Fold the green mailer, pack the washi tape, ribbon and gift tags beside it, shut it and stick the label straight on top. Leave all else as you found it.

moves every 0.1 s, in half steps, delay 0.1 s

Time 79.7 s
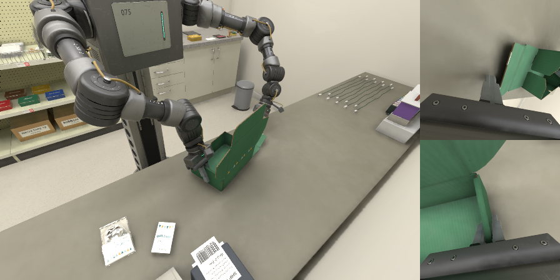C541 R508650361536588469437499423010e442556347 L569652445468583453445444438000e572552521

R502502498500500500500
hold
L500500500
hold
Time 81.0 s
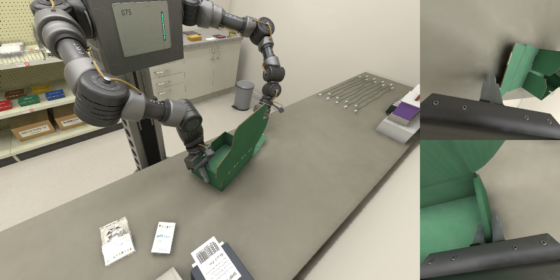C541 R508650361535589471437499423010e442556347 L569652444468583454445444438000e572552520

L482498476494500506500
L480484476494500504500
R498500500498500500494 L478474474494502500500
L472482466500500498500
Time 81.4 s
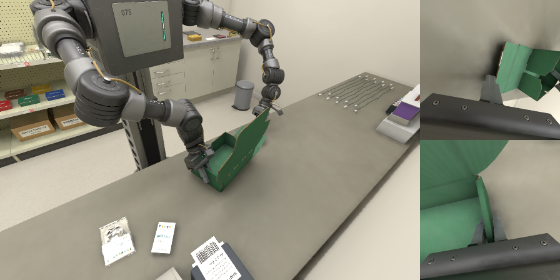C541 R508650360535589471437499423015e442556347 L566652439465581452447441439000e572553518

R500500502500500500497 L468502462508500498500
L468516460516500496500
L468524460520500494500
R506502506 L466528462518500494500
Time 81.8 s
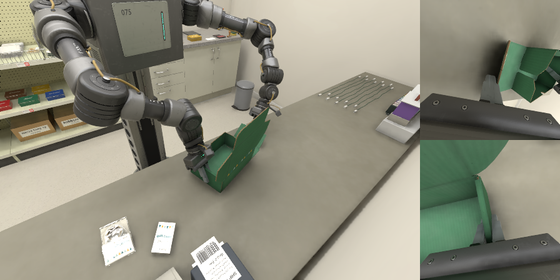C541 R508650360535589470436498423009e442556346 L561650433467583455446445437000e573553513

L478516472510500494500
L490494484500500494500
L494480494490500496500
L494468492482500494500
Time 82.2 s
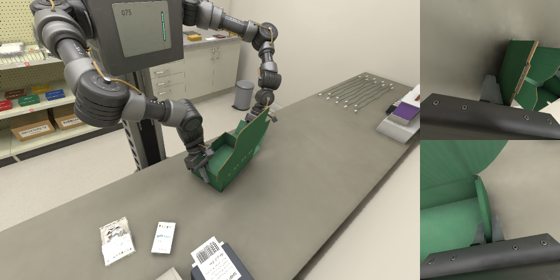C541 R508650360535589470437499423009e442556347 L555653426470587462444452433000e572554504

L492460486474502490500
L490456478472502488500
L488462476474502490500
L492474482484500494500e500496516
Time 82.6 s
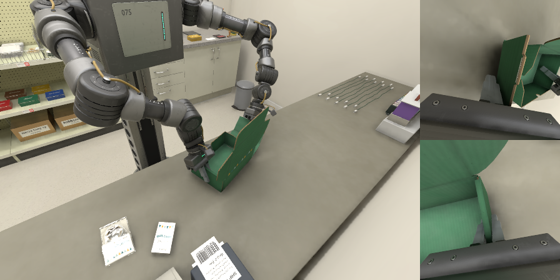C541 R508650361535589471437499422009e442556346 L554645424475582448440445442000e573553512

Le502492502
L500498498498500500500
hold
L500500500
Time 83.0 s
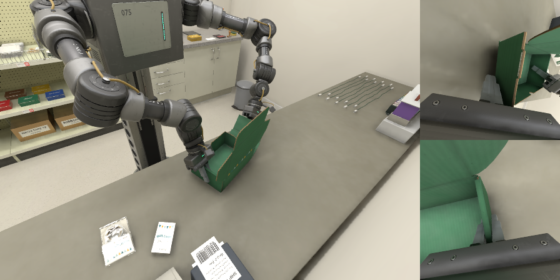C541 R508650360535589471437500423009e442556346 L553642422477579443438443446000e573552514

hold
L498498500498500500500
L500492494492502498500
L506484488484504498510
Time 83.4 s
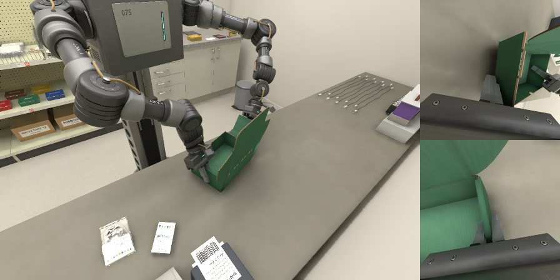C541 R508650360535589471437500423009e442556346 L553642422477578442438442447000e573552514

L514482492480506498500
L518484496478506500536
L512486482478506500500
L500484460478504498540
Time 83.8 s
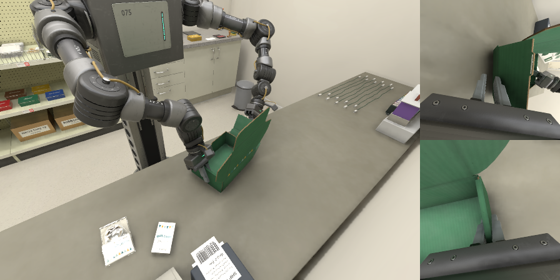C541 R508650360535589471436500423009e442556346 L556639420475570433436436458024e572554518

L489482448482504496530
L481484448488502492528
L477488450496498488500
L473492454502492484495
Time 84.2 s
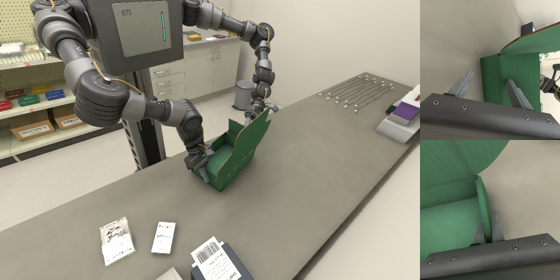C541 R508650360535589470436499423009e442556347 L554636410476563426432435466074e572557515

L474498462512486480500
L474500468518484478500
L482500480514490484500
hold
